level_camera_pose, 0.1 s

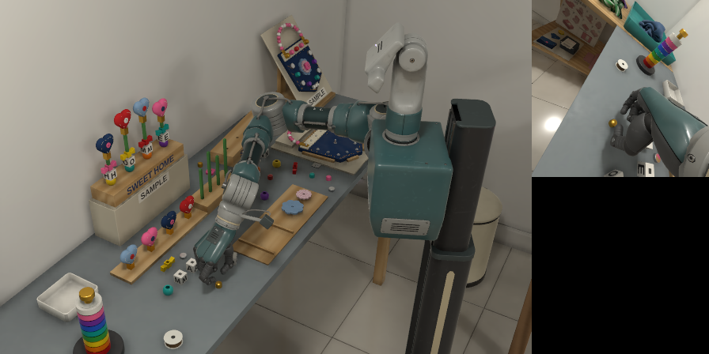R -117 1127 1187, 0 100 0, -66 0 -75, 11, tips 17 29 106, 18 66 108, 6 44 74, -10 40 66, -21 39 60. Base. Camera 1155, 0 57 82, 100 0 0
R471782547500600500434500425011t500500500i500500500m500500500r500500500l500500500 B500500500

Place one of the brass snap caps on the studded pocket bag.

R471785547501600500434500425011i499499500
